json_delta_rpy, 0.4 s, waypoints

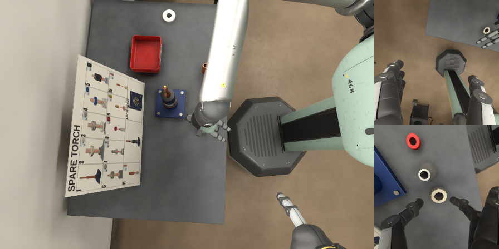R 490 -28 50, 1 2 -100, -89 46 0, 53, tips 0 -36 144, 23 102 130, 0 35 146, -23 98 133. L 339 277 344, 0 0 -100, 0 -100 0, 126, tips 0 76 145, 23 -74 147, 0 -74 147, -23 -74 147. Base. Camera 556 78 880, -1 -14 -99, -100 9 0

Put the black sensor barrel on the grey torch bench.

{"right": {"position": {"x": 22.3, "y": -33.5, "z": 37.4}, "rotation": {"roll": 9.3, "pitch": -4.9, "yaw": -22.9}, "grip": 0.48, "thumb": {"thumb_x": 0.0, "thumb_y": -3.5, "thumb_z": 0.0}, "index": {"index_x": 0.0, "index_y": 1.1, "index_z": -1.1}, "middle": {"middle_x": 0.0, "middle_y": 3.1, "middle_z": 0.0}, "ring": {"ring_x": 0.0, "ring_y": 3.0, "ring_z": -3.1}}, "left": {"position": {"x": 0.1, "y": -0.7, "z": 0.7}, "rotation": {"roll": 0.1, "pitch": -0.1, "yaw": 0.0}}, "base": {"forward": 0.1, "left": 0.1, "turn_left": 0.0}}
